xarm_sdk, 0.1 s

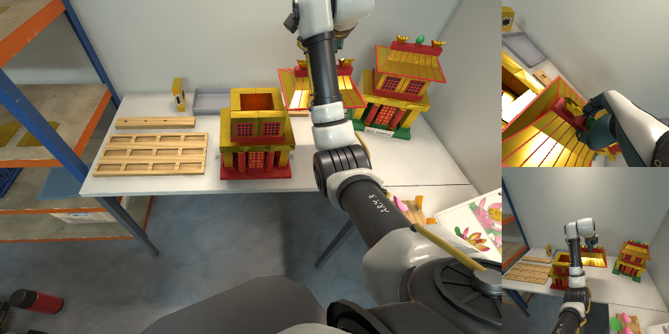R 569 -429 351, -6 -21 -98, 96 -29 0, 18, tips 15 29 124, 23 62 125, 6 62 125, -10 42 56, -22 42 50. Base. Camera 84 -32 692, 56 -23 -79, -36 -93 1
arm.set_servo_cartesian([568.9, -429.4, 351.0, 179.8, 12.5, 73.0])
arm.set_gripper_position(160)
arm.move_thumb(15.0, 29.1, 124.4)
arm.move_index(23.5, 62.2, 125.5)
arm.move_middle(6.0, 62.1, 125.3)
arm.move_ring(-10.0, 42.4, 56.1)
arm.move_little(-21.9, 41.8, 50.5)
base.move(0.0, 0.0, 0.0)

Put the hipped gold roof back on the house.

arm.set_servo_cartesian([586.2, -377.7, 362.1, 179.9, 12.6, 73.0])
arm.set_gripper_position(27)
arm.move_thumb(16.0, 37.5, 122.5)
arm.move_index(22.8, 57.7, 124.2)
arm.move_middle(6.5, 58.4, 123.4)
arm.move_ring(-10.4, 41.8, 56.7)
arm.move_little(-21.5, 41.9, 50.3)
base.move(0.0, -0.1, 0.0)
